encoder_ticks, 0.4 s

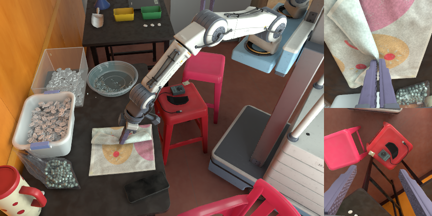R joints -39 22 104 0 54 39, 598 77 247, 0 0 -100, 0 100 0, 80. L joints 72 68 60 19 34 -43, 526 785 54, 27 25 -93, -68 73 0, 3. Torso joints 683. Camera 68 1145 844, 41 -54 -74, -80 -60 0
1599,2299,3235,2048,2658,2497,80,2863,2823,2733,2264,2434,1560,3,683

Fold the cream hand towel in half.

1599,2299,3235,2048,2658,2497,80,2929,2947,2503,2252,2543,1527,3,683
